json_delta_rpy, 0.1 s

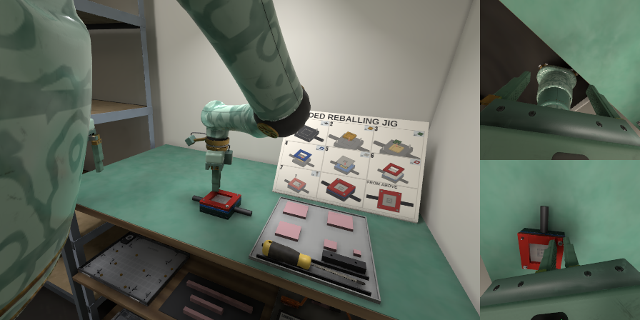R 465 -314 869, 0 1 -100, 99 -17 0, 15. L 408 45 952, 0 0 -100, 0 -100 0, 110. Base. Camera -174 -303 1190, 93 -12 -35, -11 -99 5

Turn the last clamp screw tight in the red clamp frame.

{"right": {"rotation": {"roll": 0.0, "pitch": -0.2, "yaw": 12.8}}}
